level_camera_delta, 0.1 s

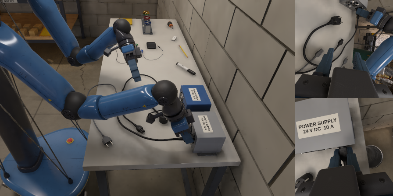R 167 586 502, 45 89 3, 7 0 -100, 19. L -23 494 730, 31 61 -73, -9 -74 -66, 50. Camera 646, 3 64 77, 100 -4 0

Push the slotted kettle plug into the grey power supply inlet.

R496499500500500500481 L498499500500500500500
